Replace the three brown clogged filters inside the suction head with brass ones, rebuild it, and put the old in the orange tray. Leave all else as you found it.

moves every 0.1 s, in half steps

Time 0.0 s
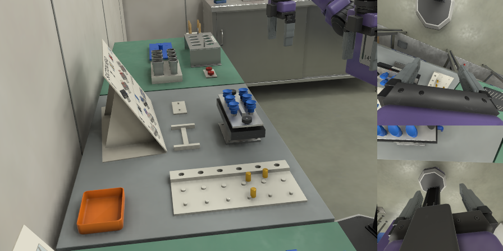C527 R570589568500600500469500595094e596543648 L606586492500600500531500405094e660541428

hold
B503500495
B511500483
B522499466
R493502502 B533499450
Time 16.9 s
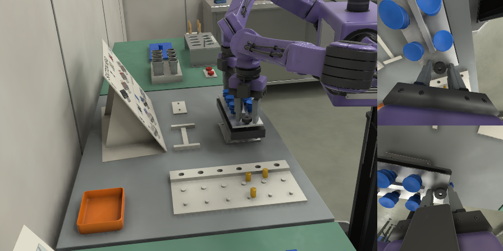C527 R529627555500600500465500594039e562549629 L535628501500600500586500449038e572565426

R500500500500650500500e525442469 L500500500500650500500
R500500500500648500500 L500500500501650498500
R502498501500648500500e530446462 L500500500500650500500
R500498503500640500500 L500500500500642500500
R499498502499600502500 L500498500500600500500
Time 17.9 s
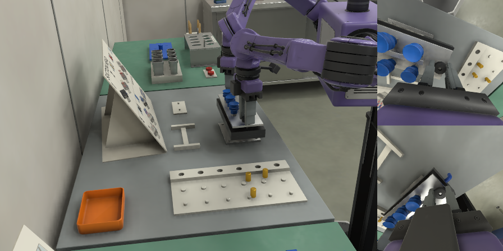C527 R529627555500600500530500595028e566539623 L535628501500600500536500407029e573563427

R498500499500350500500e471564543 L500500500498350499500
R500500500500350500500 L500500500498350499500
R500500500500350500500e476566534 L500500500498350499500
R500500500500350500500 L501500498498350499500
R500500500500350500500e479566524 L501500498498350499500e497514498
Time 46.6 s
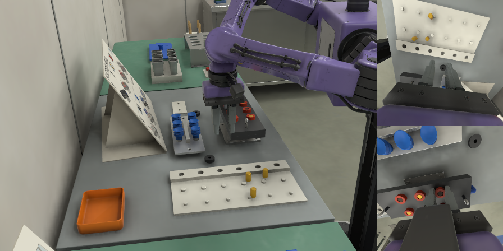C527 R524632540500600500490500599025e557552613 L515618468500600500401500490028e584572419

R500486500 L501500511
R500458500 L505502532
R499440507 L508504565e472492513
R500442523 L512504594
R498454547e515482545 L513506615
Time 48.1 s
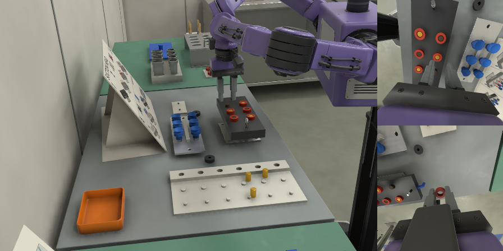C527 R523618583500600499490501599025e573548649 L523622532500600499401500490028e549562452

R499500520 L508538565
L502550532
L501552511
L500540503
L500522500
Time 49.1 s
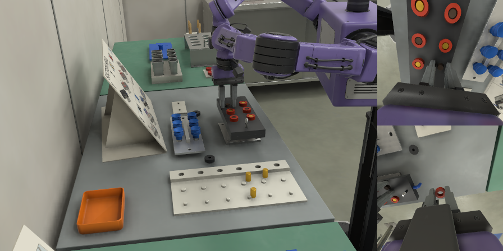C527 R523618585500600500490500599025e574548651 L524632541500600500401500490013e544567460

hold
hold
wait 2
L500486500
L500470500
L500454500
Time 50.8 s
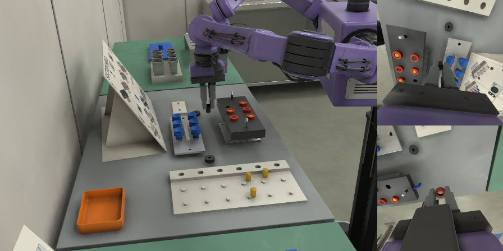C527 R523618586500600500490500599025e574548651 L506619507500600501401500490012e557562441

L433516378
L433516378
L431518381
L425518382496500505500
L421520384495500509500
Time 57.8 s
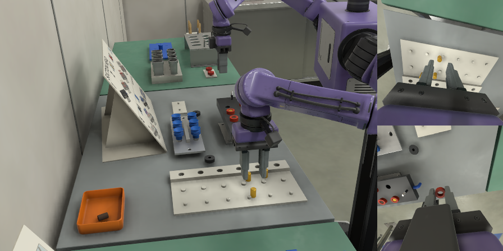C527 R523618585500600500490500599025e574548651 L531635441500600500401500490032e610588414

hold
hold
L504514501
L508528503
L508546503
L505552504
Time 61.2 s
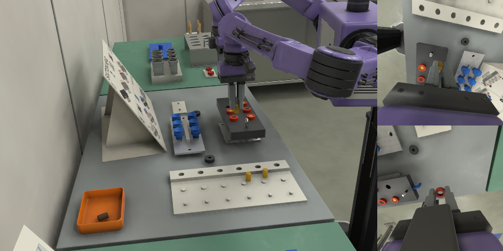C527 R523618585500600500490500599025e574548651 L527617506500600499401500490013e564568432

L490504642
L489510639
L490528625
L492548606
L493554576
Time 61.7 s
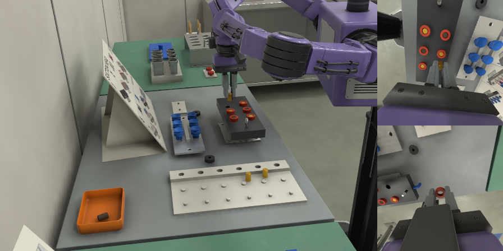C527 R523618586500600500490500599025e574548651 L525621534501600499401500490013e547566453

L496550550
L497532526
hold
hold
hold
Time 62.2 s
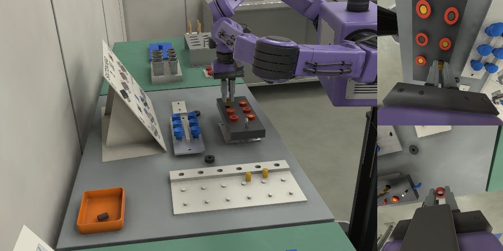C527 R523618586500600500490500599025e574548651 L524628541500600500401500489013e544569459

hold
L497502500
L497506500
L497508500
L500510500
L500512500
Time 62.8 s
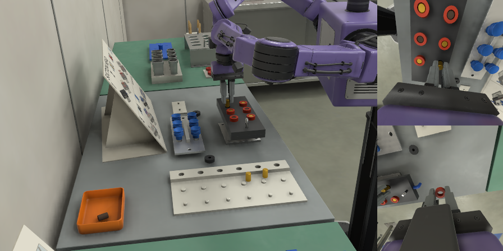C527 R523618586500600500490500599025e574548651 L524629541500600500401500490013e544570459

L500512500
L500512500
L500512500
L500512500
L500510500
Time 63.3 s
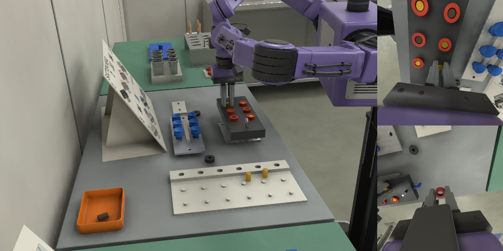C527 R523618586500600500490500599025e574548651 L524632541500600500401500490013e543571459

L500506500
hold
hold
hold
L501500498500500500515
hold
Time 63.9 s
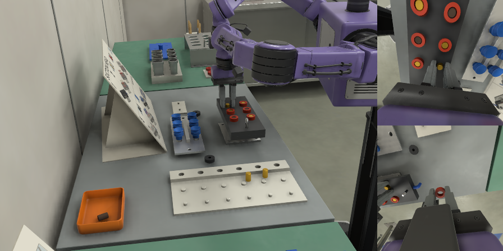C527 R523618586500600500490500599025e574548651 L524632541500600500401500490028e543571459

hold
hold
L500484500
L500456500
R501500488 L501438493
R502502468 L503440474
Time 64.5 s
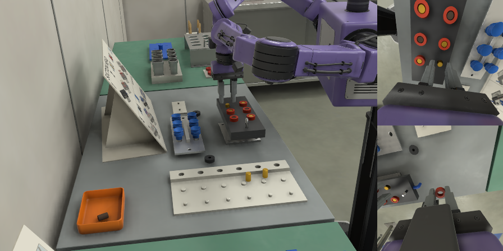C527 R523618585500600500490500599025e574548650 L524628540500600500401500490028e544569459

R501502437 L504452447
R501504409e461492436 L499462415
R501506386e454494420 L492470391
R502508374e454498410 L487482378
R502508372e457496400 L484492375
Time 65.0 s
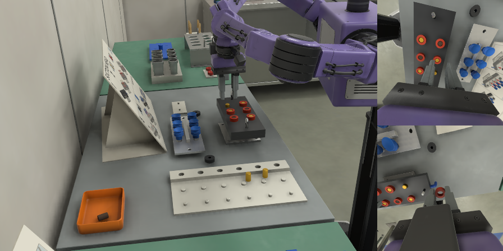C527 R524619567500600501490499599025e566546636 L523618523500600501401500490028e553566444

R502506372e462500396 L484498372
R503516380e469508401 L482500371
R503532396e473518412 L482500371
R503544426 L481500370
R499548459 L479498371
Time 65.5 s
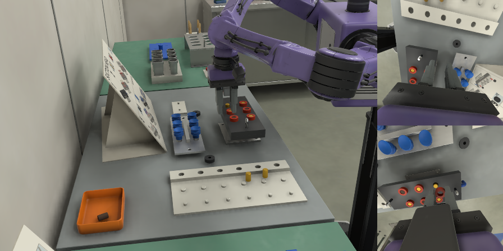C527 R524624542500600501490499599025e559548616 L519618495500600501401500490028e569569428

R498538486 L481498375
L482498384
L485500399
L488500422
L493502448
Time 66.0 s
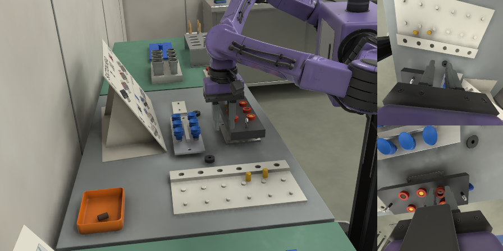C527 R524629540500600500490500599025e558550614 L516618471500600501401500490028e581573420

hold
hold
hold
hold
hold
R500506500
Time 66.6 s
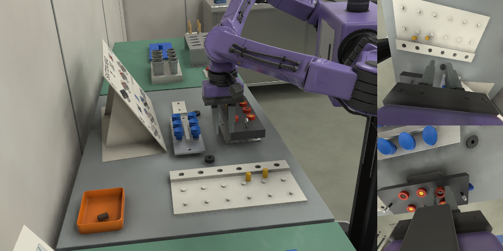C527 R524629540500600500490500599025e558550614 L515618468500600500401500490028e583574419

R500510500
R502514501
R502514501
R502514501
R500514500
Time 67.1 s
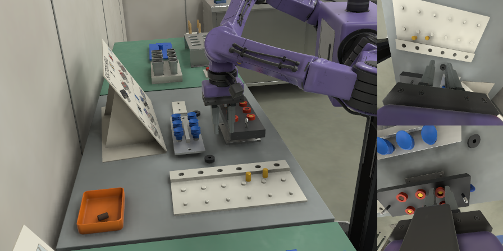C527 R524631540500600500490500599025e558551613 L515618468500600500401500490028e583574419

R500510500
hold
hold
hold
R500500500500500500511
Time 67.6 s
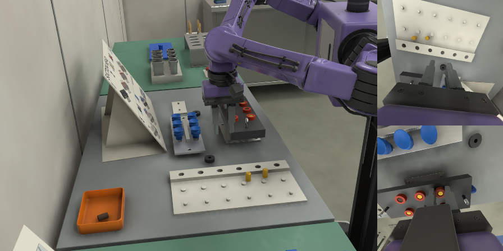C527 R524633540500600500490500599025e557552613 L515618468500600500401500490028e583574419

hold
hold
hold
R500494500
R500470500e504492508
R503448500
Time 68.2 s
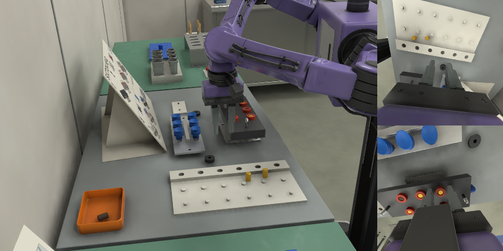C527 R524630540500600500490500599036e558551613 L515618468500600500401500490028e583574419

R516450490
R533472475
R553490458
R565498447e507486465
R561502449e505492468
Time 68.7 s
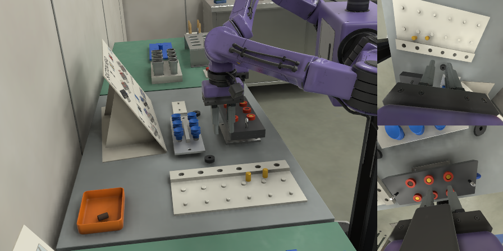C527 R533625533500600500490500599036e560547610 L515618468500600500401500490028e583573419

R549510460 L500498500
R529522477
R515530491
R505536497
R500534500
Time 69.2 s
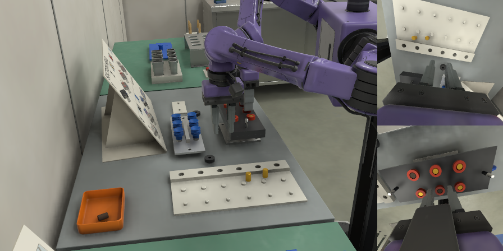C527 R538630529500600500490500599036e559547605 L515618468500600500401500490028e583573419

R500524500
hold
hold
hold
R500498500500500500485
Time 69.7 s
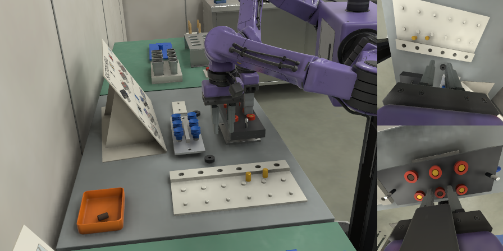C527 R538633529500600500490500599035e559549605 L515618468500600500401500490028e583573419

hold
hold
hold
R500500500499500502494
hold
hold
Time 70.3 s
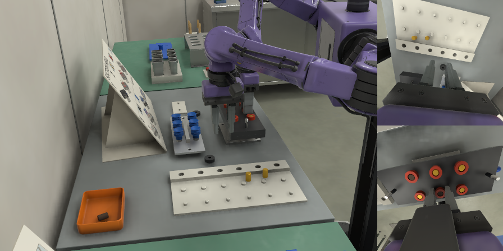C527 R538632529499600500490500599025e559548605 L515618468500600500401500490028e583573419

hold
R502472501 L508502522
R500446503e508482512 L518504548
R498436516 L532506582
R496446535 L541506603
R489458563 L545508620e452492526
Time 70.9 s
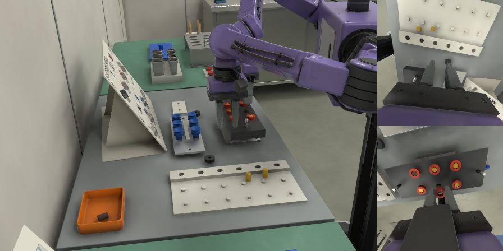C527 R538623531499600500490500599025e561545609 L519619479500600500401500490028e579572421

R481464585 L548510627e443488534
R472474603 L549510628e435486543
R465486612501500498500 L549508628e431480552
R462494615 L549508628e426482561
R461498614 L548510627e424488567
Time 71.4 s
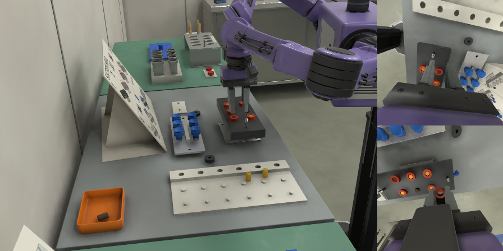C527 R532618552499600499490501599025e565543627 L530621507500600499401500490028e565568431

R463500608 L547512621
R466500598 L543514610
R473500576e517514552 L532528582
R481498554 L520544552
R489500530 L510554523
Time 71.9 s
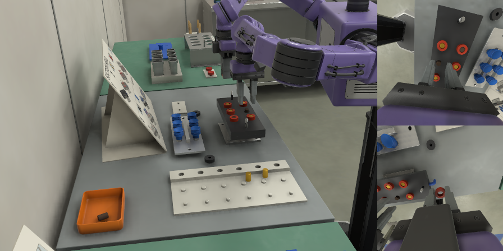C527 R525618571500600499490501599025e569546641 L538626528500600499401500490028e552568445

L504550508
L502534501
L500516500502502501500
hold
hold
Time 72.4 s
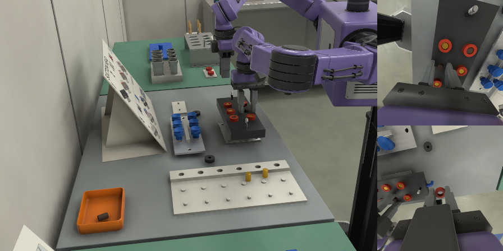C527 R525618573500600500490500599025e569547642 L538633529500600500400500490028e550571446

L500498500
L500498500500500500480
hold
hold
hold
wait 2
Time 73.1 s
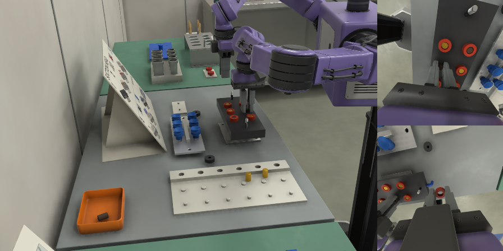C527 R525618573500600500490500599025e569547642 L538632529500600500400500490012e550571446

L500486500
L500470500
L500456500
L498452496
L485460483
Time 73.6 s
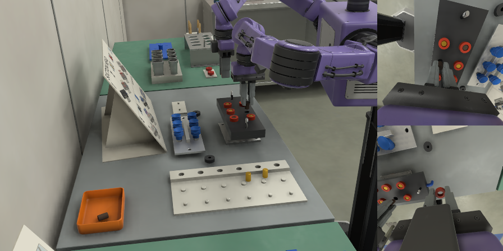C527 R525618573500600500490500599025e569547642 L538625529500600500400500490012e551568446

L469468465
L445472441
L428472423
L415476410
L410482404
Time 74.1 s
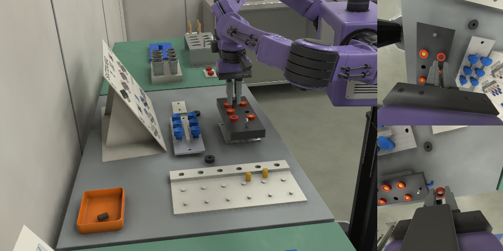C527 R525618573500600500490500599025e569547642 L525619514500600501400500490012e558566438

L409494402
L409504400
L409512400
L409514400
L407516401
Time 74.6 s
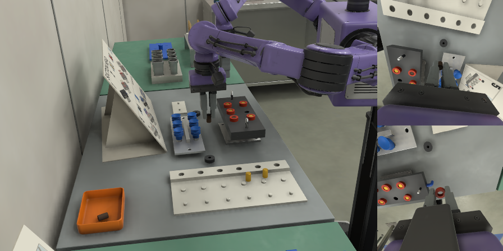C527 R525618573500600500490500599025e569547642 L505620493500600501400500490012e563567433

L406518403
L405520404498498503500
L402520405495498509500
L398522407492500519500
L395522407490500528500
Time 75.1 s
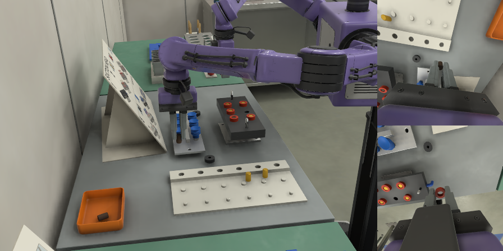C527 R525618573500600500490500599025e569547642 L484624472495600499401495490012e561569434

L391524409490500535500
L390524410487500538500
L390524410487500538500
L389524412487500538500
L389524412489500540500
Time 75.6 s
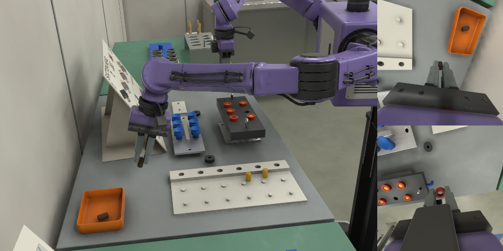C527 R525618573500600500490500599025e569547642 L461630453469595491405469491012e559573435

L390524413489500540500
L393522416487500538500
L403520423488500534500
L420516440490500528500
L442510457493500522500
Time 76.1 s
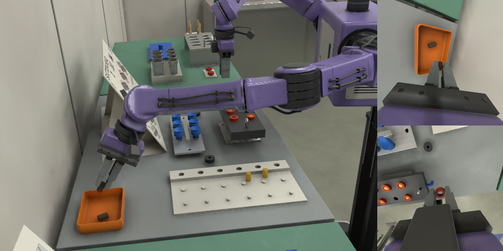C527 R525618573500600500490500599025e569547642 L440634436448584484416447494012e553579442

L467506477
hold
hold
hold
hold
hold
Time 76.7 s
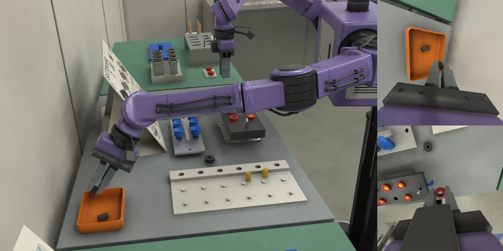C527 R525618573500600500490500599025e569547642 L437635434444581483418443495012e551581443

L499514502
L499528502
L499546502
L499552502
L502548501
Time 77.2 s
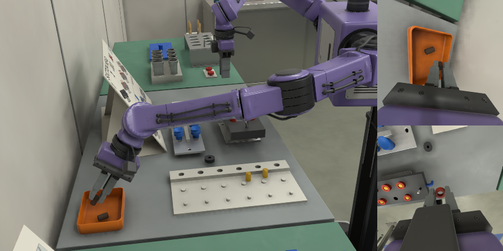C527 R525618573500600500490500599025e569547642 L437642434445582483418443495012e551584445

L502534501
L502518501
L500506500502500501512
hold
hold
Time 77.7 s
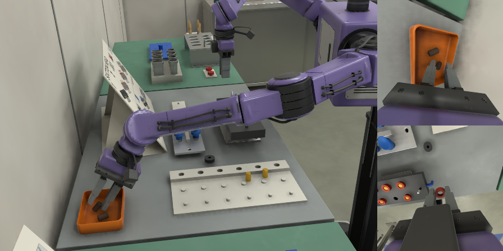C527 R525618573500600500490500599025e569547642 L437646434444581484418443495024e550586445

hold
hold
hold
L508472503
L519450508
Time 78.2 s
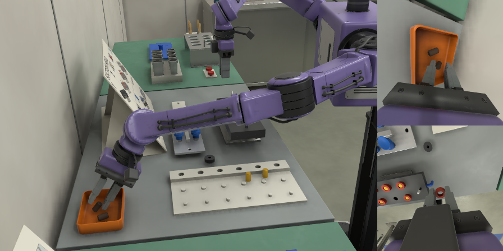C527 R524618573500600500490500599025e569547642 L438644434444581483418443495024e551586445

L540448511501500496500e533472452
L562470516502500491508e541478448
L588490521504502482500e553484443
L610496528506502479500
L628498532507500475500
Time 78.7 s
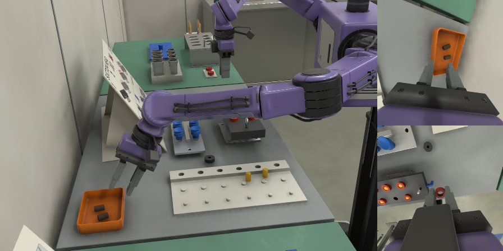C527 R524618573500600500490500599025e569547642 L454638439451586486413450494032e561580433

L635496535508500473500
L637496537508500471500
L638496538508500471500
L640496536508500471500
L640496536510500472500
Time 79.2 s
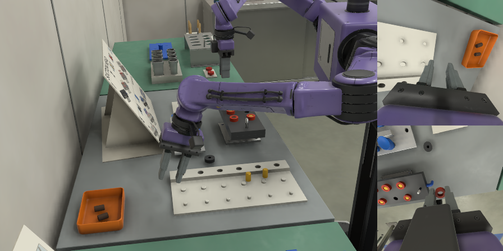C527 R525618573500600500490500599025e569547642 L483637446469594490406468492032e577578422

L638496535510500472500
L640496536510500472500
L640494536508500471500
L637494537508500471500
L631494535507500472500
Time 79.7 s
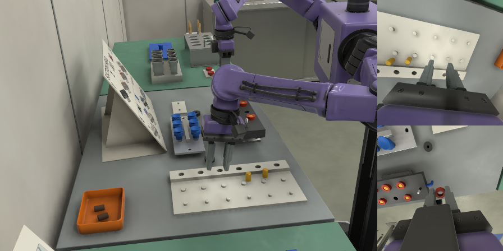C527 R525618573500600500490500599025e569547642 L513636454487599496401487490032e592581416

L622494533508500473500
L600494525506500479500
L572496519505500484500
L540498511
hold
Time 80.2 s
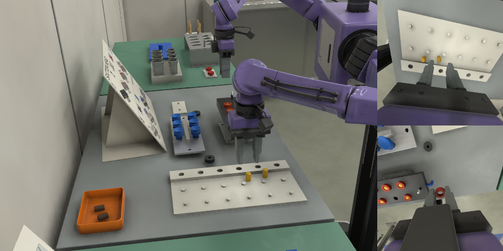C527 R525618573500600500490500599025e569547642 L530635458499600500401499490032e601584414

L506500502
hold
hold
L502514501
L500530503
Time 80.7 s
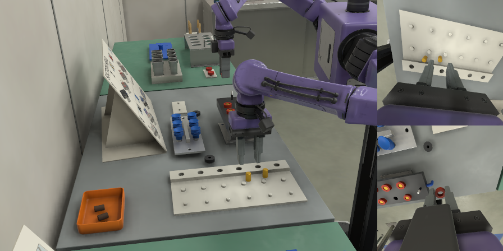C527 R525618573500600500490500599025e569547642 L530636458500600500401500490032e602584414

L500546503
L500552503
L503546502
L503536502
L502520501
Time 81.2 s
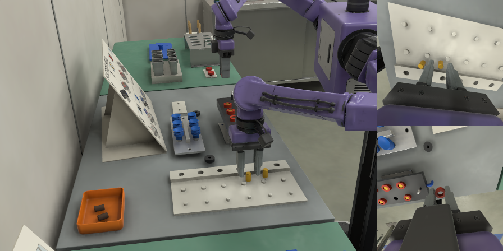C527 R525618573500600500490500599025e569547642 L531645459500600500401500490032e601585414

hold
hold
hold
L500498500500500500475
hold
hold
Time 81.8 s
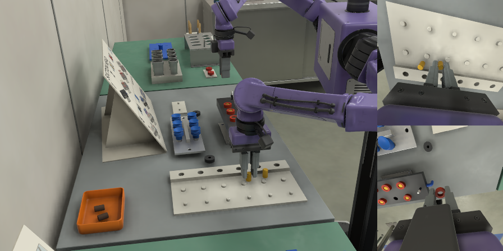C527 R525618573500600500490500599025e569547642 L531646459500600500401500490012e601585414

hold
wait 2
L502476501
L502448504
L502412517
L504392534
